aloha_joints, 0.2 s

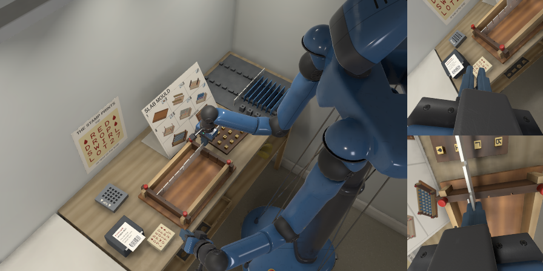R joints -1 5 106 -5 -107 125, 476 -223 129, 7 -8 -99, -82 57 -10, 3. L joints 32 12 102 57 -100 -109, 542 290 251, 49 -66 -57, -82 -14 -55, 10. Torso joints 815. Base. Camera 484 873 1580, 0 -62 -79, -100 -2 2
[0.563, 0.210, 1.782, 0.987, -1.749, -1.908, 0.11, -0.025, 0.096, 1.843, -0.081, -1.873, 2.176, 0.04, 0.815, 0.000, 0.000, 0.000]

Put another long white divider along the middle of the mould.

[0.563, 0.210, 1.782, 0.987, -1.749, -1.909, 0.11, -0.147, 0.165, 1.758, -0.092, -1.860, 2.294, 0.00, 0.815, 0.000, 0.000, 0.000]
